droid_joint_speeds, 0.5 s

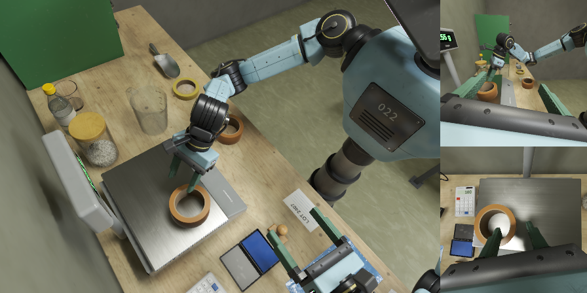R joints 47 32 -35 105 -137 97 25, 539 -198 186, 46 12 -88, 27 -96 1, 52. L joints 35 25 -19 101 113 -76 115, 430 62 306, -11 -99 -7, -97 12 -21, 110. Torso joints 402. Camera 677 83 838, -36 -40 -84, -81 59 7

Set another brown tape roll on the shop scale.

[-0.45, 0.57, 0.42, 0.67, 0.41, 0.02, 0.04, 0.53, 0.00, 0.00, 0.00, 0.00, 0.00, 0.00, 0.00, 0.00, 0.000]
